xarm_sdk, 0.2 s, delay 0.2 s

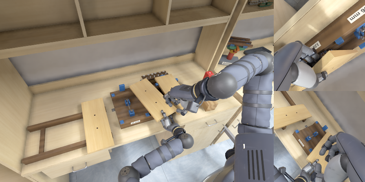R 361 -82 1135, 0 0 -100, 100 0 0, 10, tips 18 29 106, 18 65 108, 6 43 74, -10 40 66, -22 39 59. L 482 -202 873, 88 -40 27, -24 11 96, 12, tips 18 -37 124, 23 -64 126, 3 -63 126, -12 -59 121, -27 -56 109. Base. Camera 194 279 1624, 50 -47 -72, -68 -73 1
right.set_servo_cartesian([360.9, -81.6, 1134.8, 179.9, -0.3, 90.0])
right.set_gripper_position(90)
right.move_thumb(17.5, 29.1, 106.3)
right.move_index(17.7, 65.2, 107.8)
right.move_middle(6.2, 43.3, 74.2)
right.move_ring(-9.8, 39.9, 66.1)
right.move_little(-21.7, 39.1, 59.4)
left.set_servo_cartesian([482.1, -202.2, 872.6, 74.5, 0.0, 65.7])
left.set_gripper_position(105)
left.move_thumb(17.7, -36.6, 123.6)
left.move_index(22.6, -64.3, 125.6)
left.move_middle(3.3, -62.7, 125.8)
left.move_ring(-12.1, -58.9, 120.6)
left.move_little(-27.3, -56.2, 108.9)
base.move(0.0, 0.0, 0.0)

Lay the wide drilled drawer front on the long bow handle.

right.set_servo_cartesian([360.3, -81.1, 1135.1, 179.9, -0.2, 90.0])
right.set_gripper_position(88)
right.move_thumb(17.5, 29.2, 106.3)
right.move_index(17.7, 65.3, 107.8)
right.move_middle(6.1, 43.3, 74.3)
right.move_ring(-9.9, 39.8, 66.0)
right.move_little(-21.2, 39.0, 59.0)
left.set_servo_cartesian([489.5, -204.8, 857.8, 72.9, -7.1, 57.4])
left.set_gripper_position(3)
left.move_thumb(17.2, -71.6, 104.6)
left.move_index(19.9, -37.7, 114.6)
left.move_middle(4.6, -47.7, 119.3)
left.move_ring(-11.8, -56.0, 119.6)
left.move_little(-27.4, -56.1, 108.9)
